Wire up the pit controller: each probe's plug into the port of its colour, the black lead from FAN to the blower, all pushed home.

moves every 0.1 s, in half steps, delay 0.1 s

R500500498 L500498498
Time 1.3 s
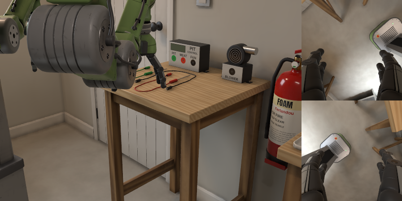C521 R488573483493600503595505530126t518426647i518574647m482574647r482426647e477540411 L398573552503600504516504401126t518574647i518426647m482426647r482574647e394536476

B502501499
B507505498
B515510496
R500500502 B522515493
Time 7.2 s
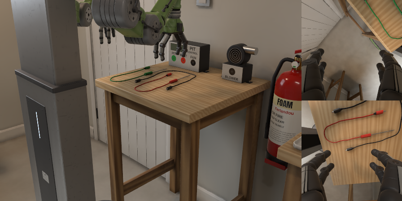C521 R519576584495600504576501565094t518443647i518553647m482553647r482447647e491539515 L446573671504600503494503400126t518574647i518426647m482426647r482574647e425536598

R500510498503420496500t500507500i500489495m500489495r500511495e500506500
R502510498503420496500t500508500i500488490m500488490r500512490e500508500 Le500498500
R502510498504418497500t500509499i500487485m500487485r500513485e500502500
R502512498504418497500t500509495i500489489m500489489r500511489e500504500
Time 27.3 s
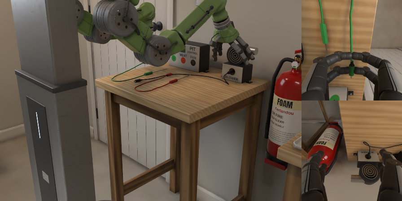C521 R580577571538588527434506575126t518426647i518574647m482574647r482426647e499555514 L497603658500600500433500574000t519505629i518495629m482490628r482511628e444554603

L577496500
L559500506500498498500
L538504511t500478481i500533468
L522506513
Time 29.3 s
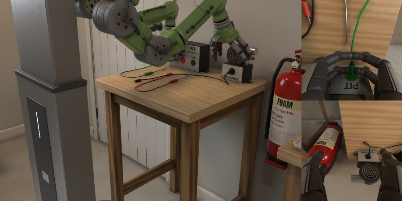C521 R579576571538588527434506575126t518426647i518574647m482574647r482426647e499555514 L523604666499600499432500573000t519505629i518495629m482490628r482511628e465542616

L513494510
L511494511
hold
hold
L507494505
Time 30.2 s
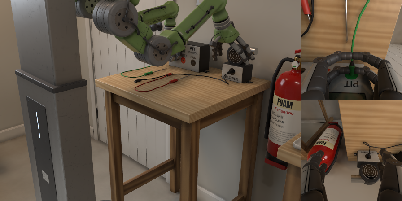C521 R580577571538588527434506575126t518426647i518574647m482574647r482426647e499555514 L524604666500600500432500573000t519505629i518495629m482490628r482511628e465542616

R497498496
hold
hold
L497496496500500502500i500532469m500532473
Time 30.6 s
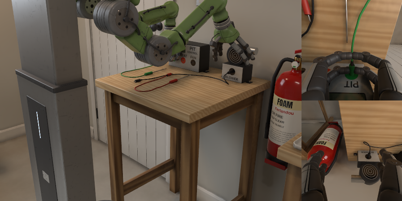C521 R580577571538588527434506575126t518426647i518574647m482574647r482426647e499555513 L524604666500600500432500573000t519505629i518495629m482490628r482511628e465542616

Lt499486488i500524480m500524482r500475482
L497498496500500500500t499502498i500503495m500506496r500493496
Lt500514502i500486501m500491502r500509502
Lt500515501i500483501m500488502r500511502
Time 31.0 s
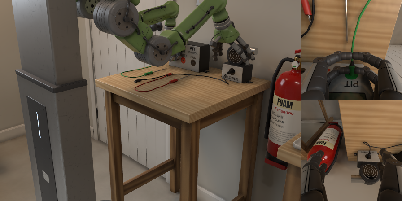C521 R580577571538588527434506575126t518426647i518574647m482574647r482426647e499555513 L524603666499600500432500573000t518508629i518494630m482489628r482512629e465542616

Lt500514502i500482502m500487502r500511502
Lt500505500i500492501m500493501r500506501
L500498500i500498500m500499500r500501500
L498496498t500499500i500501500m500501500
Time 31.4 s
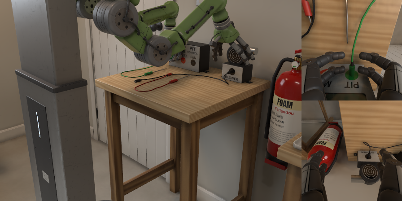C521 R580577571538588527434506575126t518426647i518574647m482574647r482426647e499555513 L523604665499600500432500573030t518523631i518477630m482477630r482522631e465542616

L493486495r500499500
L489476489
L483464476502500498500
L481456460505500493500t500503500i500497500m500497500r500503500
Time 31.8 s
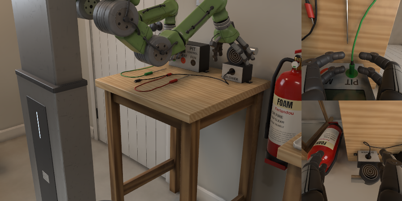C521 R580577571538588527434506575126t518426647i518574647m482574647r482426647e499555513 L522601665499600500432500573028t518522631i518478630m482478630r482522630e464542615

L481470436512498482500t500506500i500495500m500495500r500506500e445548437
L484488411517496474500t500505500m500495500e424566417
L488502395513494478500i500497500e428554417
L492510394e449532434
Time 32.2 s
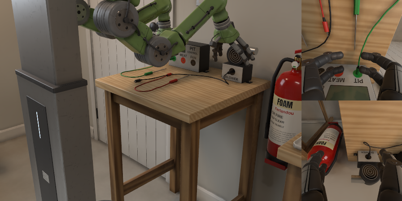C521 R580577571538588527434506575126t518426647i518574647m482574647r482426647e499556514 L519595652512599508431502572037t518527631i518474630m482474630r482526631e452551601

L497520402491496509500e487508465
L499524415481496525500
L500520441483498524500
L499514464488498516500
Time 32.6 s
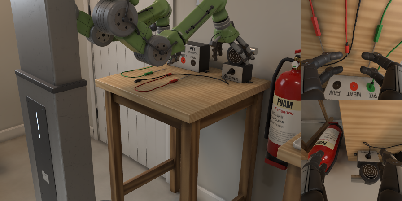C521 R580576571538588527434506575126t518426647i518574647m482574647r482426647e499555514 L518598631508600506428501570039t518528631i518473630m482473630r482528631e447554592

L497504480493498507500
L497498492496500503500
hold
hold
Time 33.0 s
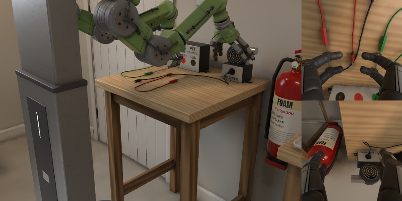C521 R580577571538588527434506575126t518426647i518574647m482574647r482426647e499555513 L518600626500600500428500569039t518528631i518473630m482473630r482528631e450552592

hold
hold
hold
L498500500
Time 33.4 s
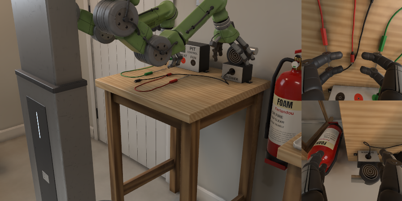C521 R580577571538588527434506575126t518426647i518574647m482574647r482426647e499555513 L518600626500600500428500569039t518528631i518473630m482473630r482528631e450552592

hold
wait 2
L495506493t500493500i500505500m500505500r500494500
L490512485i500511500m500511500r500489500
L485516482i500511500m500511500r500489500
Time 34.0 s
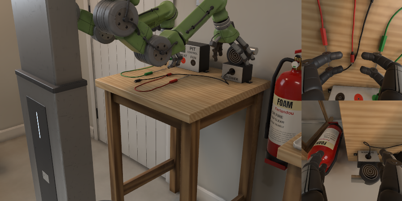C521 R580577571538588527434506575126t518426647i518574647m482574647r482426647e499555513 L517601625500600500428500569033t518524631i518475630m482475630r482525631e449553591

L483518480i500505500m500505500r500495500
L481520478i500503500m500503500r500497500
L481520478t500499500m500502500r500498500
L483520478t500497500
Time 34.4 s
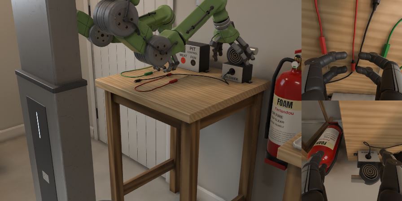C521 R580577571538588527434506575126t518426647i518574647m482574647r482426647e499555513 L514605621500600500428500569021t518520631i518483630m482483630r482517631e445555589

L483522480t500498500m500501500r500499500
L488520487t500495497i500508496m500508496r500492496
L493520495t500498500i500501500m500500501r500500501
L498518500t500496499i500506498m500505498r500495498
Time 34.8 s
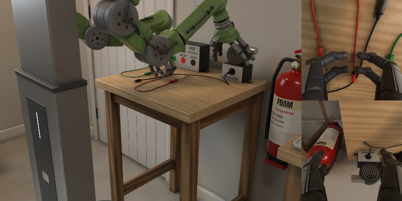C521 R580577571538588527434506575126t518426647i518574647m482574647r482426647e499555513 L511610617500600500428500569016t518517630i518485630m482486630r482514630e441557587

L501514506t500503502i500493502m500493502r500507502
L504508512t500507501i500490502m500490501r500510501
L506502515
L507500519t500506501r500509501
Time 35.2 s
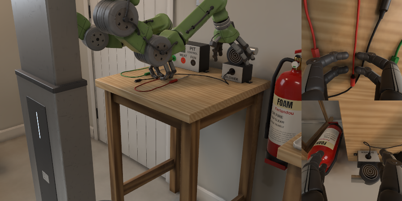C521 R580577571538588527434506575126t518426647i518574647m482574647r482426647e499555514 L512613619500600500428500569018t518518630i518484630m482483630r482516630e442558587

L509500521i500496500m500496500r500506500
L513500519t500502500i500497500m500498500r500504500
L515500518m500499500
L517500518
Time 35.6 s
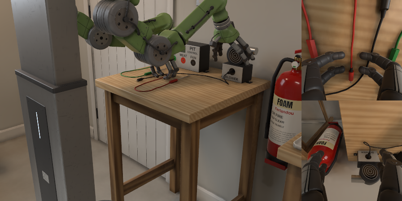C521 R580577571538588527434506575126t518426647i518574647m482574647r482426647e499555514 L514613623500600500428500569030t518523631i518477630m482477630r482524630e445557590

L514502516t500497500i500502500m500502500r500499500
L505502507t500495498i500505498m500505498r500495498
L496504499t500487494i500518491m500518491r500482491
Lt500481489i500527482m500527482r500472483
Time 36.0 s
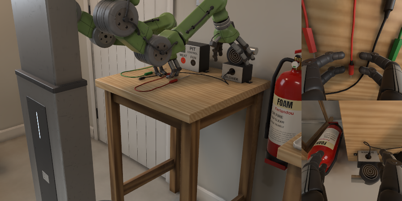C521 R580577571538588527434506575126t518426647i518574647m482574647r482426647e499555513 L517613626500600500428500569027t518521630i518479630m482479630r482524630e449556592

Lt500485493i500522488m500521488r500478488
Lt500493499i500508499m500513495r500487495
Lt500498503i500501504m500509499r500491499
Lt500499503i500499504m500507500r500494500
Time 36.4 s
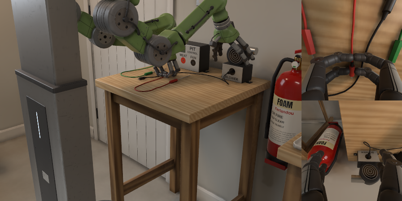C521 R580577571538588527434506575126t518426647i518574647m482574647r482426647e499555513 L517613626500600500428500569000t518509625i518496622m482489626r482513625e448556591

Li500499503m500505500r500494501
L498502498500498500500t500511504i500484506m500490504r500507504
Lt500512504i500480506m500487504r500510504
L498504498500500500500t500510502i500478506m500486504r500511504
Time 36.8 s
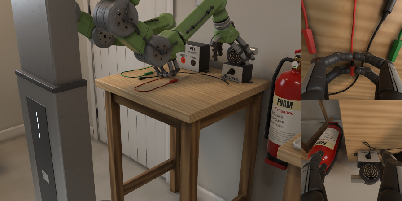C521 R580577571538588527434506575126t518426647i518574647m482574647r482426647e499555513 L517613626500600500427500569001t518510629i518493627m482488628r482513628e448556591

Lt500506501i500482505r500509503
Li500485505
Lt500501500i500487505r500504501
Lm500499500
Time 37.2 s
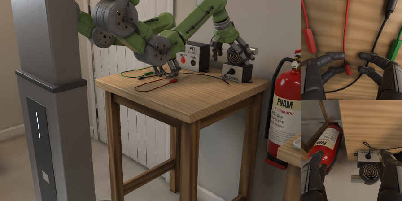C521 R580577571538588527434506575126t518426647i518574647m482574647r482426647e499555514 L517612626500600500427500569027t518521631i518478629m482476631r482523631e448556591

Lt500499500i500490505r500502501
Lt500498500r500501500
Lt500496500i500501503m500505500r500495500
Li500503502m500506499r500494499
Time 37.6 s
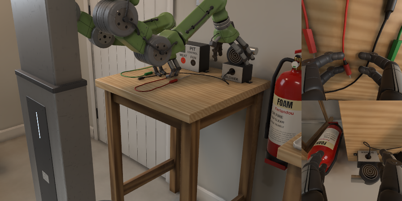C521 R580577571538588527434506575126t518426647i518574647m482574647r482426647e499555514 L517612626500600500427500569027t518520631i518477629m482476631r482524631e448556592

Lt500497500i500503502m500506499
Li500503502m500506500r500494500
Li500503502m500505500r500495500
Lt500498500i500498502m500505500r500495500
